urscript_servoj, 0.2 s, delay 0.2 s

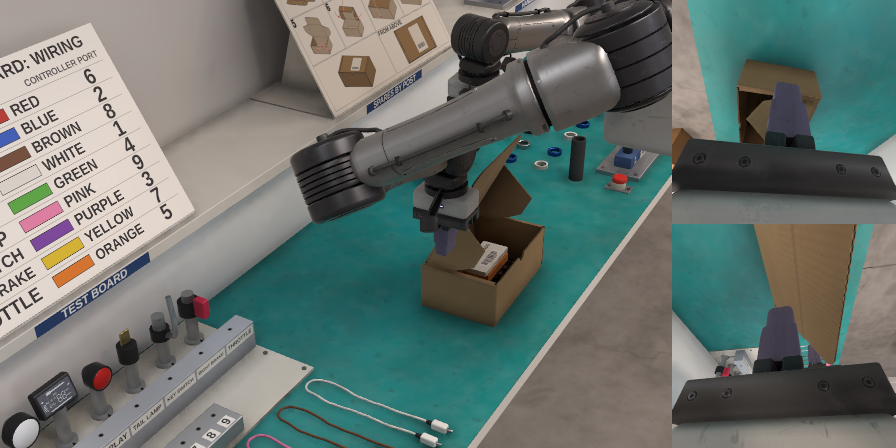R joints 50 37 -69 121 60 -101 -17, 397 -128 1108, 0 0 -100, -100 -4 0, 0. L joints 63 27 -105 112 56 -76 5, 356 63 994, 0 0 -100, 100 4 0, 0. Torso joints 571. Base. Camera -262 1238 1816, 50 -70 -51, -83 -56 -5
servoj([0.8686, 0.6371, -1.2027, 2.1152, 1.0491, -1.7689, -0.2954]) # right
rq_move(255) # right
servoj([1.1016, 0.4652, -1.8375, 1.9563, 0.9829, -1.3204, 0.0913]) # left
rq_move(255) # left
set_torso([0.571])
set_base([0.000, 0.000, 0.0000])

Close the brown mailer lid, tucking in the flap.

servoj([0.7557, 0.6758, -1.2716, 2.2622, 0.9311, -1.7541, -0.1784]) # right
rq_move(254) # right
servoj([1.1012, 0.4663, -1.8376, 1.9591, 0.9815, -1.3212, 0.0940]) # left
rq_move(254) # left
